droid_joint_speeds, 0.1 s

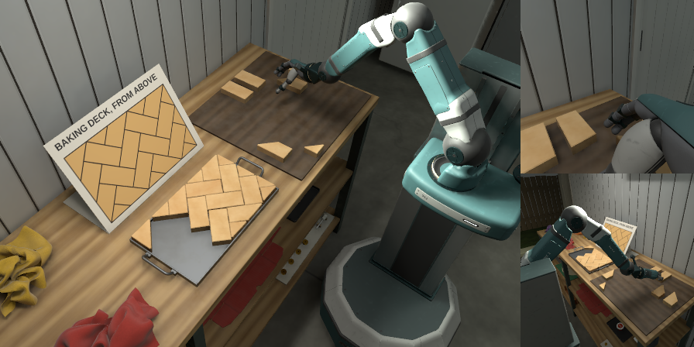R joints 101 41 106 -23 55, -28 -661 80, 40 -56 -73, -78 -62 5, 79, tips 15 0 125, 22 93 126, 4 94 126. Torso joints 639. Base. Camera 1065 88 1114, -52 -39 -76, -62 78 3

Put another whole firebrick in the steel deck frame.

[-0.05, 0.44, -0.89, 0.46, 0.03, 0.18, 0.000, 0.000, 0.000, 0.000, 0.000, 0.000, 0.000, 0.000, 0.000, 0.000, 0.000, 0.000, 0.00]
